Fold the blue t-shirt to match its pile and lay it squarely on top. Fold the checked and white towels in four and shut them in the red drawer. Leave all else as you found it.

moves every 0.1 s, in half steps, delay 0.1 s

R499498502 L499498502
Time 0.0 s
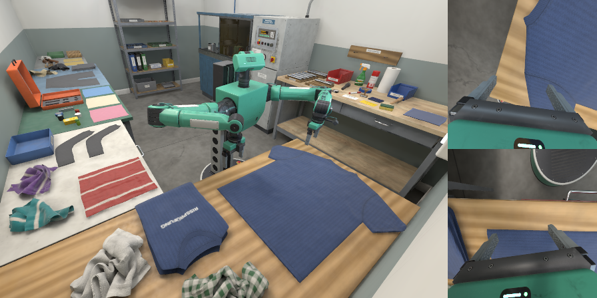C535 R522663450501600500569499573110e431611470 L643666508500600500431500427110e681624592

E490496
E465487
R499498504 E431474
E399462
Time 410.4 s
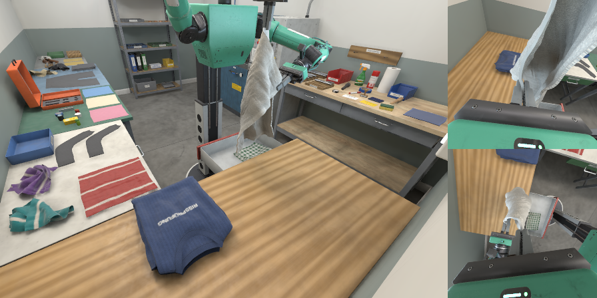C535 R545519467500600500415500553003e453456470 L563571460429550450442499582003e645552569

hold
hold
hold
hold
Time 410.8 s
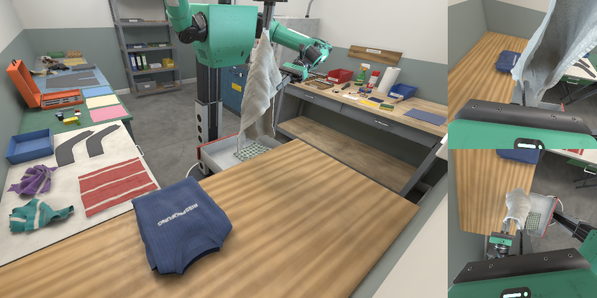C535 R545519467500600500415500553003e453456470 L563571460429550450442499582003e645552569

hold
hold
R500500504500492500500 L503496506499500497500
R500502504500484500500 L510494510503498495500
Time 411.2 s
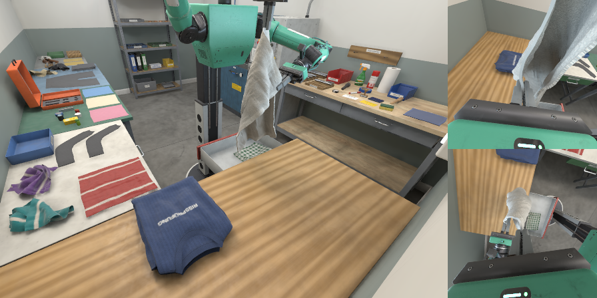C535 R545519467500600500415500553003e453456470 L563571460429550450442499582003e645552569

R499504506500476500500 L516494516505498491500e510474506
R499506506500470500500 L520492521506500490500e510470506
R499506506500466500500 L522490522506500490500e511472509
R499506506500464500500 L524492523508500491500
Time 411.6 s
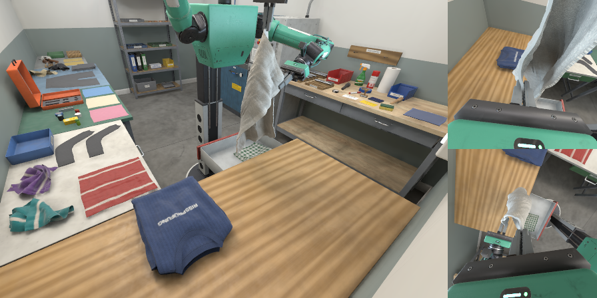C535 R546520468500600500408500540003e453458468 L566570463432555451442500581003e647547571

R500506509500464500500 L522494522509500489500
R498506508500466500500 L524492523509500489500
R499506506498466499500 L522490522507500488500
R499508506500466500500 L521490523507500488500
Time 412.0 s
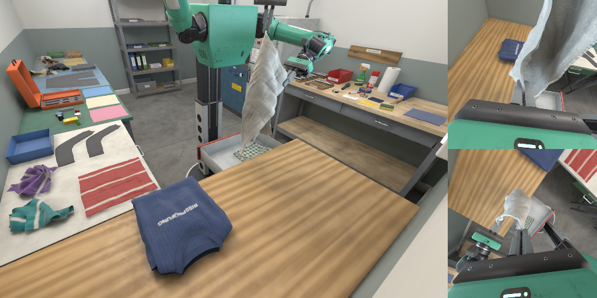C535 R546521469500600500401500515003e453460465 L571569467437563454441500581003e649542573

R499508506500464500500 L521490523507500488500
R499506506501464498500 L521492523509500489500
R501506507501466498500 L518490524508500491500
R501508507500466500500 L516488525508500491500
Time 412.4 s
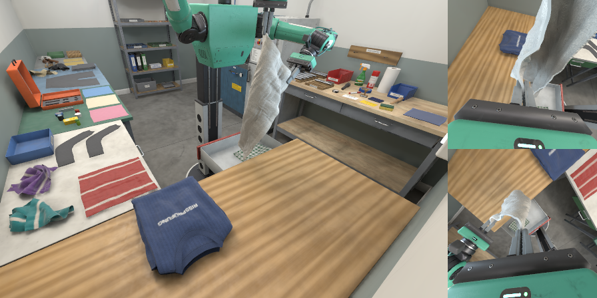C535 R546523469500600500400500490003e453464463 L576567471442570458441501581003e651537576

R501510507500466500500e509510492 L516486525507500488500e506470506
R501510507500466500500 L516486525507500488500e504468505
R501510507500464500500 L515484527509500489500
R501510507500464500500 L513486526509500489500
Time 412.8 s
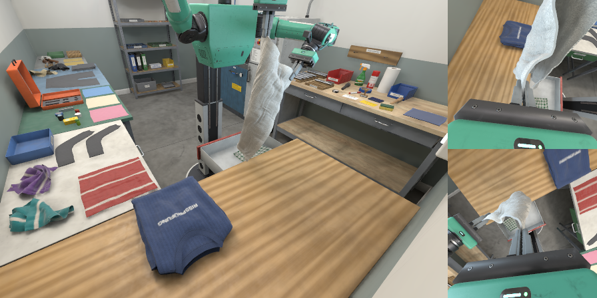C535 R546526470500600500406500466003e454466461 L580565476448576461441501581003e653531578

R502510505500466500500 L513486526509500489500
R502512505500466500500 L515486527508500491500
R502510505500466500500 L515484527508500491500
R501510507500466500500 L515484527507500488500
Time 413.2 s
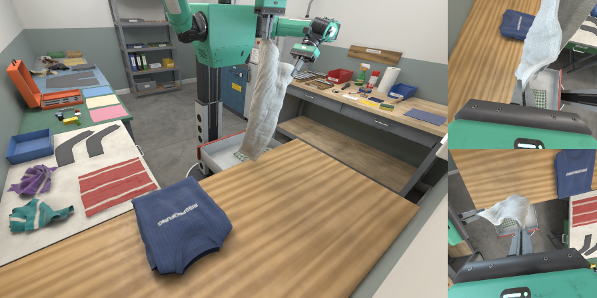C535 R547528471500600500417500444003e455469459 L583563481454582466441500581003e654527580

R501510507500466500500 L513484526507502488500
R501510507501464498500 L513484526509500489500
R501512507501464498500 L513484526508500491500
R502512505500466500500 L513484526508500491500
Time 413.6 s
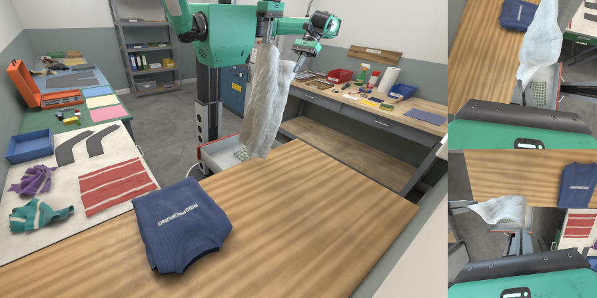C535 R548531472500600500434500425003e456472457 L586560486461587471442500581003e654522581

R502510505500466500500e510510494 L513486526509500489500
R501510507500466500500 L513486526509500489500
R499510506500466500500 L511484525507500488500
R499510506500466500500 L508484523507500488500e497474498
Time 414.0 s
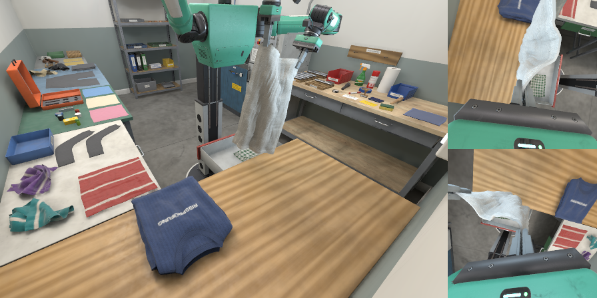C535 R548533473500600500454500411003e457474455 L589557491467591476441500581003e654518583

R500510504500464500500 L506484522509500489500e497472498
R500510504500464500500 L506484522508500491500
R500510504500466500500 L506484522508500491500
R499510506500466500500 L506484522509500489500
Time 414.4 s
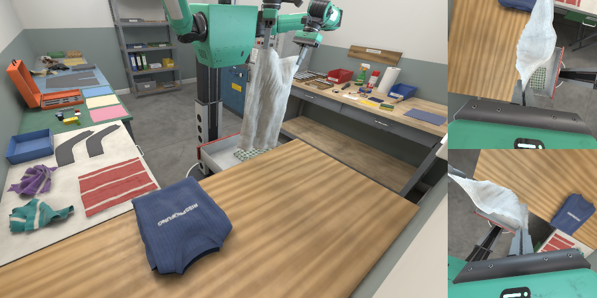C535 R549536473500600500478500402003e458478453 L591554495474595481441500581003e654513583

R499510506501466498500 L506484522509500489500
R500508504501464498500 L504484521507500488500
R500510504500464500500 L504484521507500488500
R499510506500466500500e509510496 L504484521509500489500
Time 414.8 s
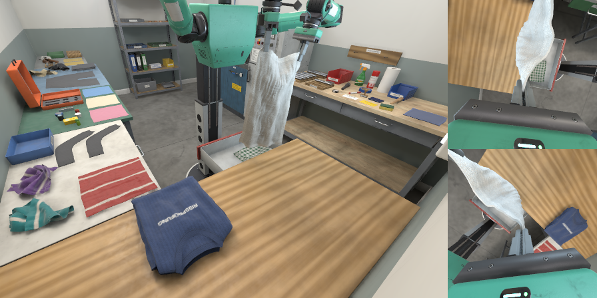C535 R549538474500600500503500400003e458481452 L593551499482597486441500581003e653509583

R501510507500466500500 L506484522508500491500
R502510505500466500500 L506484522508500491500
R500510504500466500500 L506484522507500488500
R500508504500466500500 L504482521507500488500
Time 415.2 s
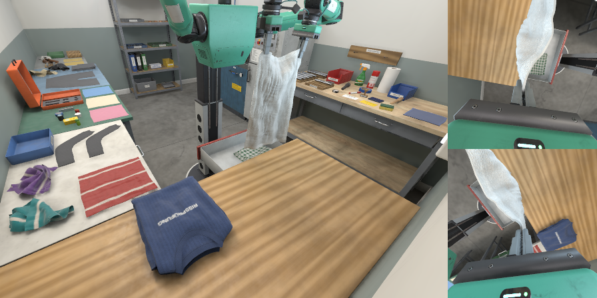C535 R549541475500600500527500404003e459483451 L594548504489599492441500581003e653505583

R497508505500464500500 L504484521509500489500
R499510506500466500500 L504484521508500491500
R500508504500472500500 L504486518507500492500
R500506504500480500500 L504490514504500493500
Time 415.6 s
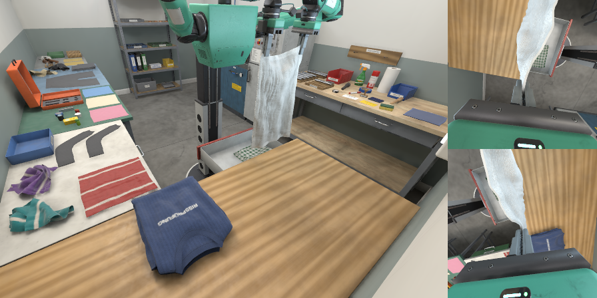C535 R549543475500600500550500414003e460486449 L595545507497600497441500581003e651501583

R498502503500488500500 L502494508
hold
hold
hold
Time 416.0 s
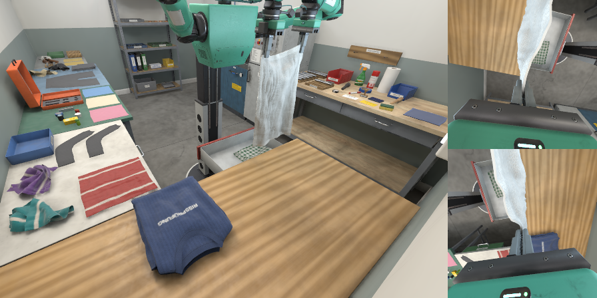C535 R550544475500600500559500419003e460488449 L596544509500600499441501581003e651500583

hold
hold
R501498503
hold
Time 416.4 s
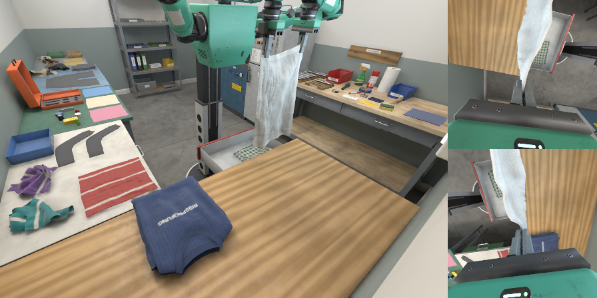C535 R550544475500600500558500419003e460487449 L596544509500600499441501581003e651500583

R500500504
hold
hold
hold
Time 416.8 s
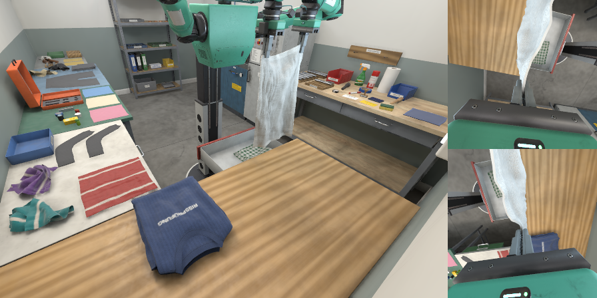C535 R550544476500600500558500419003e461488449 L596544509500600499441501581003e651500583

hold
hold
hold
hold
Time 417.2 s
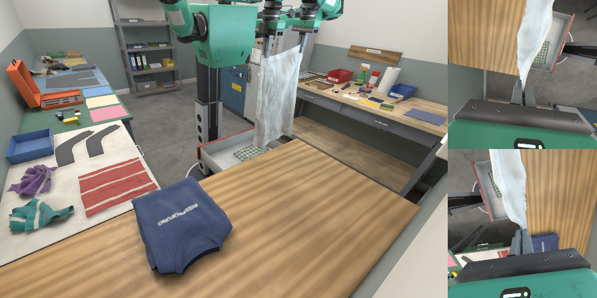C535 R550544476500600500558500419003e461488449 L596544509500600499441501581003e651500583

hold
hold
hold
hold
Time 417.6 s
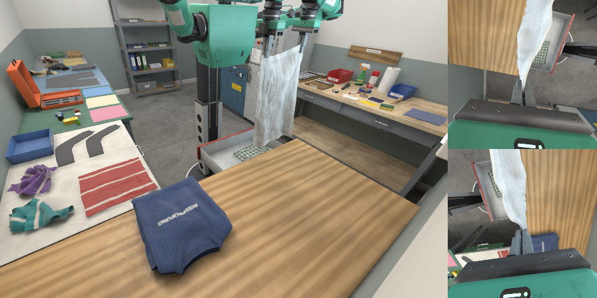C535 R550544476500600500558500419003e461488449 L596544509500600499441501581003e651500583

hold
hold
hold
hold
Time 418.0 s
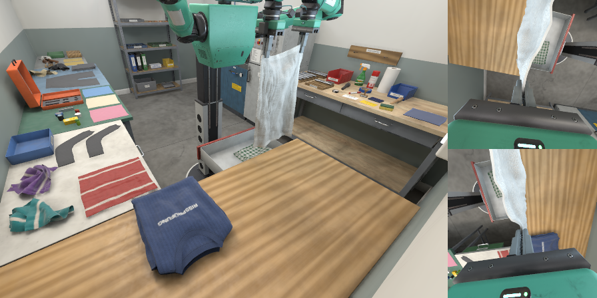C535 R550544476500600500558500419003e461488449 L596544509500600499441501581003e651500583

R493494508 L494496510
R485490514e494490503 L490494517
R478484522 L486490529
R473480528 L482488536
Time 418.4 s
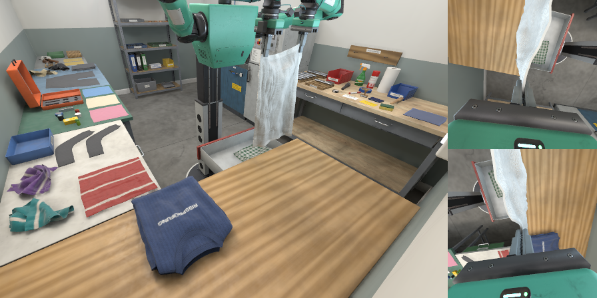C535 R548543477500600500558500419003e460487449 L595544511500600499441501581003e651500583

R471478532 L483488539502502501500e502488517
R469480531 L484488537e501490514
R470480529500500500500 L482488536
R473480528 L481490538
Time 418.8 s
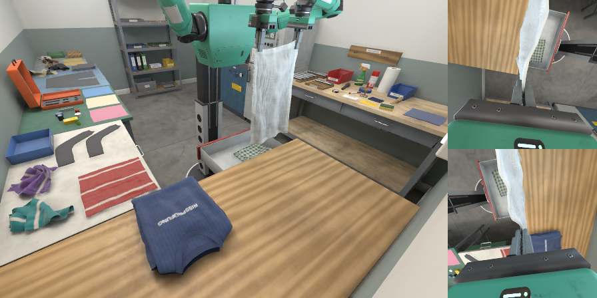C535 R542539483500600500558500419003e456484450 L592541518500600500442500581003e652497587

R473480528 L481488538
R472482530500500500500 L484488537
R476484526 L487490532
R482488520 L489492524
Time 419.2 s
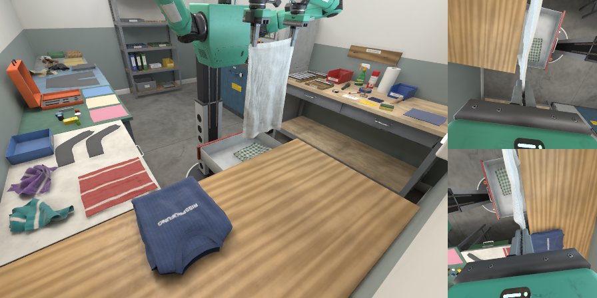C535 R537536488500600500558499419003e452482451 L589539525500600500442500581003e653497591

R490494510
hold
R498498499
hold
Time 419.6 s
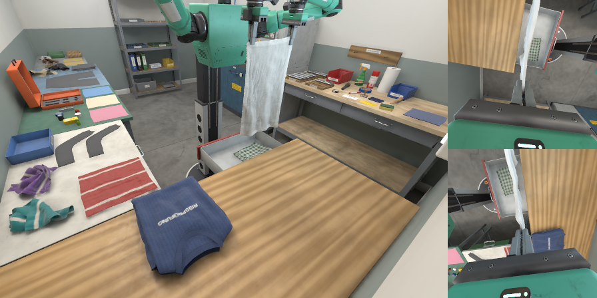C535 R536534490500600500558500419003e451481452 L588539527500600500442500581003e653496592

L498498503
hold
hold
hold
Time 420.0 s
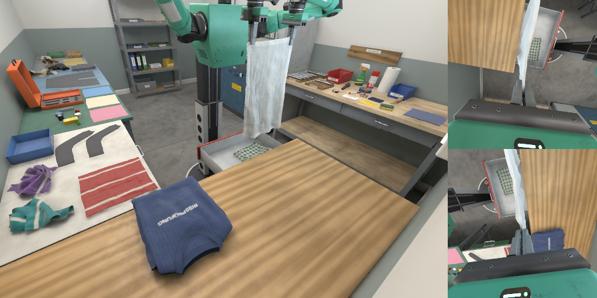C535 R536534490500600500558500419003e451481452 L588539527500600500442500581003e653496592

hold
hold
hold
hold
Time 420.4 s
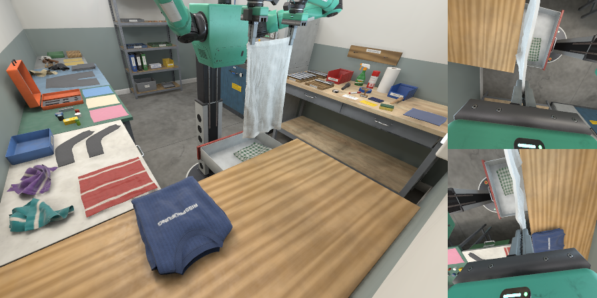C535 R536534490500600500558500419003e451481452 L588539527500600500442500581003e653496592

hold
hold
hold
hold
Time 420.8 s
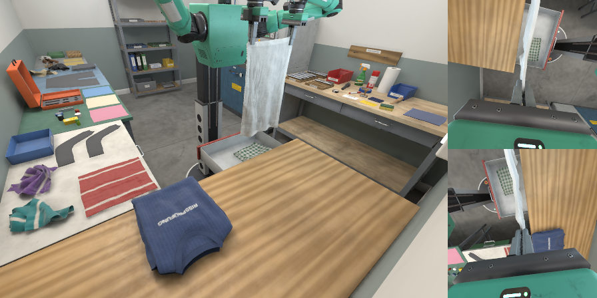C535 R536534490500600500558500419003e451481452 L588539527500600500442500581003e653496592

hold
hold
hold
hold
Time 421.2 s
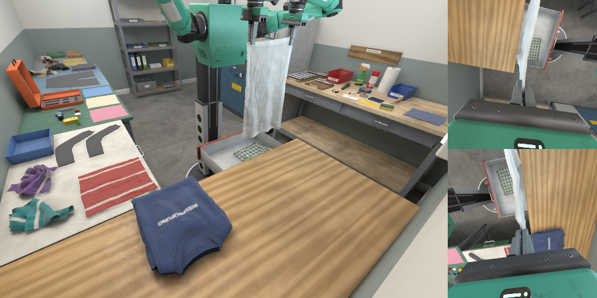C535 R536534490500600500558500419003e451481452 L588539527500600500442500581003e653496592

hold
hold
hold
hold
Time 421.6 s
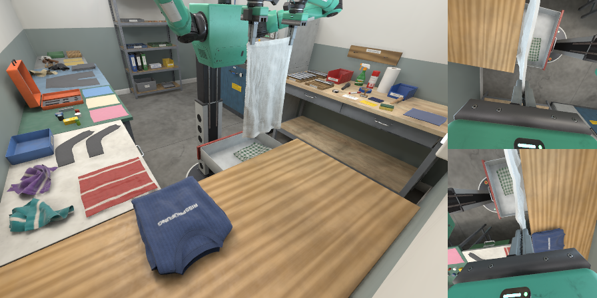C535 R536534490500600500558500419003e451481452 L588539527500600500442500581003e653496592

hold
hold
hold
R500498500 L500498500
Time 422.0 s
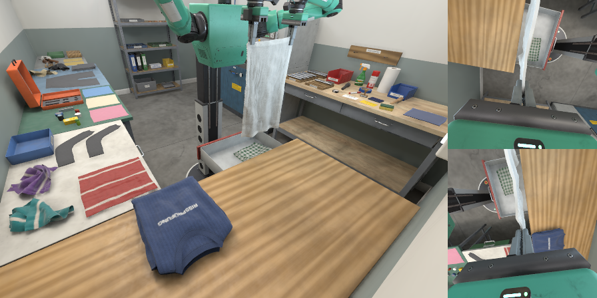C535 R536534490500600500558500419003e451481452 L588539527500600500442500581003e653496592

R502498497 L502498497
R505498491 L505498491501500498500
R509498489 L507498488
R509498489 L505498487
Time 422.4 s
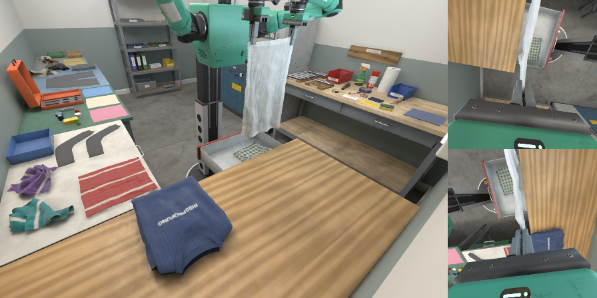C535 R537534489500600500558500419003e451482452 L589539526500600500442500581003e653496591

R506496494 L503498490
R501496498500500500500
hold
hold
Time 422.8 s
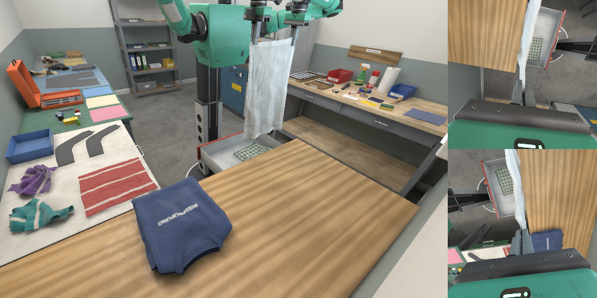C535 R538534487500600500558500419003e452482451 L590539524500600501442500581003e652496590

hold
L499498502
hold
hold
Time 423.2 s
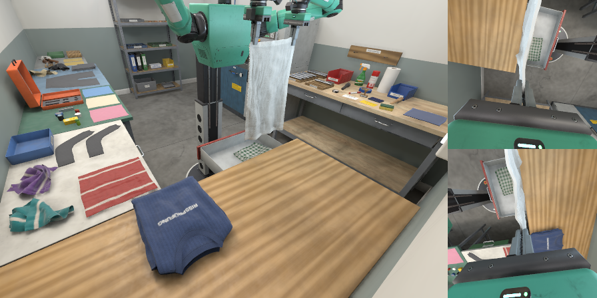C535 R538534487500600500558500419003e452482451 L590539524500600500442500581003e652496590

R498502503 L498500503
R498510503e501506503 L498508503e499508502
R498520503e501518503 L498520503e498520499
R497530501e502534501 L499530502e498532499
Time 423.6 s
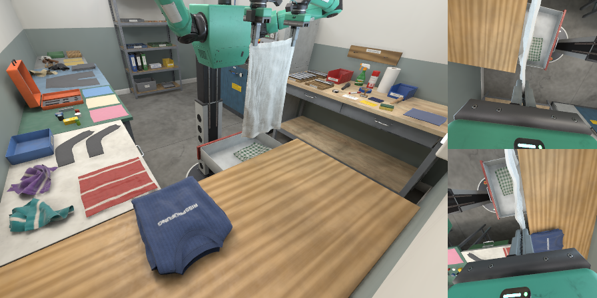C535 R538536487500600500558500419003e452482452 L590540524500600500442500581003e652497590

R497538501e503544499 L499538502e499542497
R497548501e504550498 L499548502e501550498
R499556502e505552496 L499556502e502554497
R499550502e504548498 L498552503e502550497
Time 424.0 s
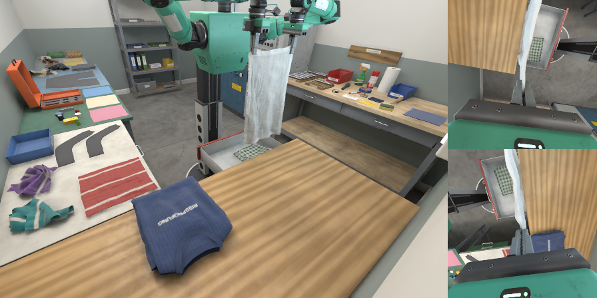C535 R538545487500600500558500419003e452490452 L590550524500600500442500581003e652505590

R498544503e503546499 L498544503e501546498
R498540503e503546499 L498540503e499544497
R496542502e503546499 L499540502e499546497
R497538501e503544499 L499538502e499544497
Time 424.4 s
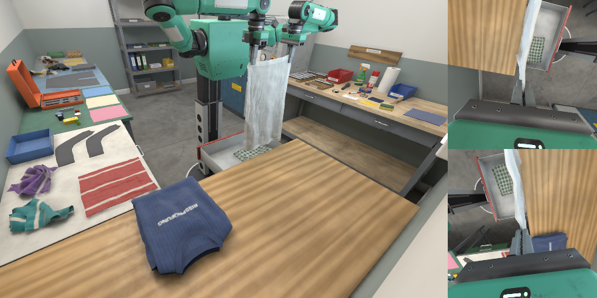C535 R538555487500600500558500419003e452500451 L590560524500600500442500581003e652515590

R499540502e503544499 L497540501e499544497
R499540502e503546499 L497540501e499544497
R498542503e503546499 L499542502e499546497
R496542502e501546498 L498542503e501546498
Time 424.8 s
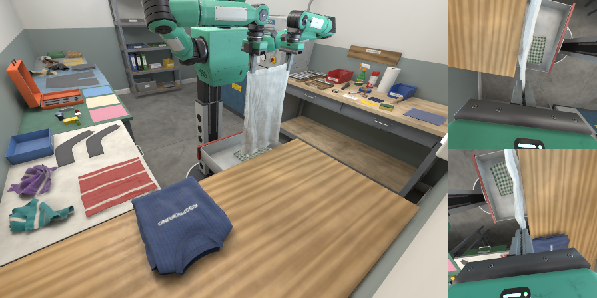C535 R538564487500600500558500419003e452509451 L590568524500600500442500581003e652523590

R496540502e503544499 L498540503e501544498
R499540502e503544499 L499540502e501544498
R499542502e503544499 L499542502e501544498
R499540502e503544499 L499540502e501542498
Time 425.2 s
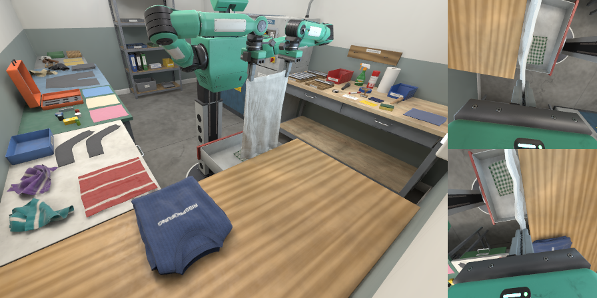C535 R538573487500600500558500419003e452518451 L590577524500600500442500581003e652532590

R499540502e503544499 L499540502e501542498
R499538502e503544499 L498538503e499542497
R496540502e503544499 L498540503e501544498
R496538502e501542498 L499536502e501542498
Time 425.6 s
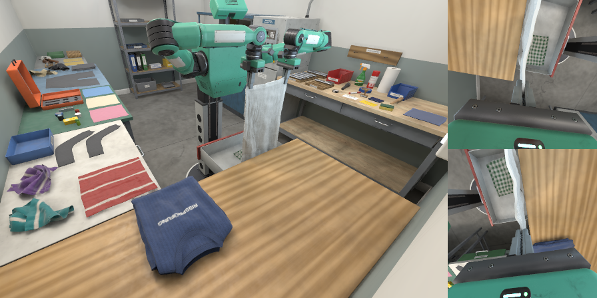C535 R538581487500600500558500419003e452526451 L590586524500600500442500581003e652541590

R497536501e503540499 L499536502e499540497
R499534502e503540499 L499534502e499540497
R499530502e502538501 L498530503e498538499
R498520503e501532503 L499522502e498530499
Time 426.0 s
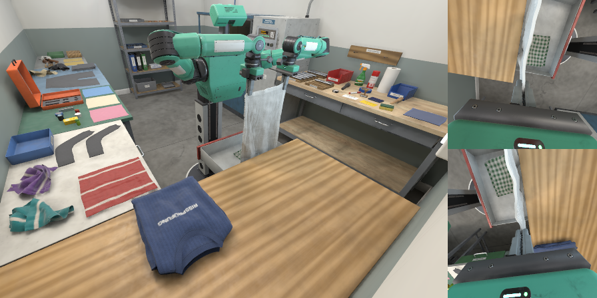C535 R538589487500600500558500419003e452534451 L590594524500600500442500581003e652549590

R498510503 Le498518499
L496502502
R497500501
hold
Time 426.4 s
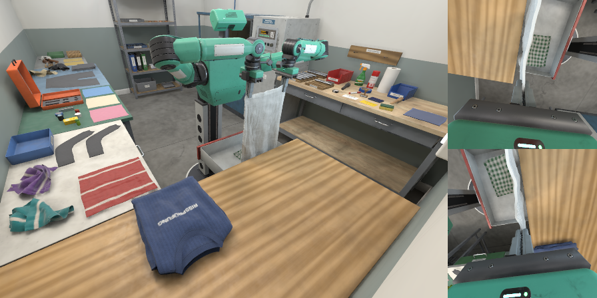C535 R538591487500600500558500419003e452539452 L590596524500600500442500581003e652553590

L499500502
hold
hold
hold
